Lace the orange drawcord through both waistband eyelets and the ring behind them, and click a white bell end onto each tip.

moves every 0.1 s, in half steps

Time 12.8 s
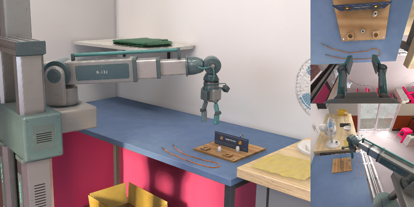C513 R562611688500600500568500427045e537556689

R602582532
R602584532
R600580533
R592574530
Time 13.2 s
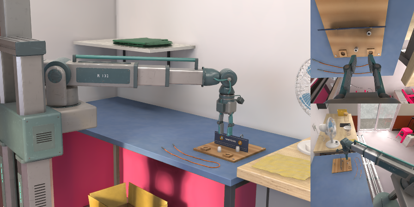C513 R579625693500600500568500427032e554568694

R579564525
R559546519
R539532512
R520516508
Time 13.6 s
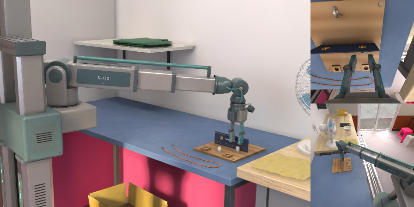C513 R590634697500600500568500427032e565575697

hold
hold
R500500500
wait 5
R502506500
